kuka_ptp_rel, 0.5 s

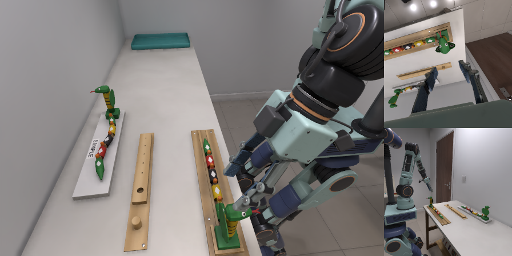R joints -20 12 39 118 -40 46 84, 370 324 255, 42 0 -91, -1 100 0, 66. Torso joints 347. Base. Camera 478 553 589, -7 -77 -63, -100 10 -1

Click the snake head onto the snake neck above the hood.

END
